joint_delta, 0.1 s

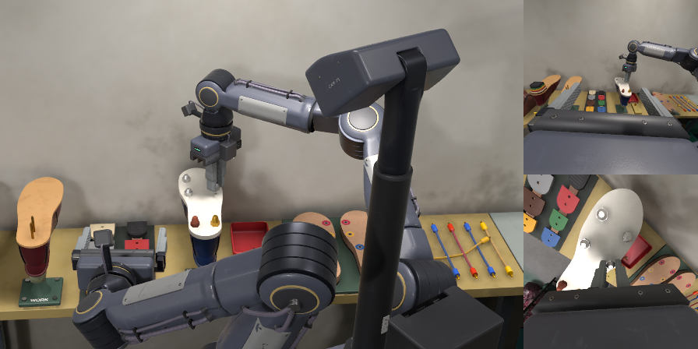R joints 10 57 51 55 -58 93 -162, 606 -148 193, -1 0 -100, 23 -97 0, 15. L joints 40 -31 -6 139 76 73 59, 321 224 373, 81 -59 -7, -59 -81 2, 110. Torso joints 511. Base. Camera -707 751 1207, 67 -52 -53, -60 -80 4

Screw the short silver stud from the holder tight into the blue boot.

R502501499505500496502485
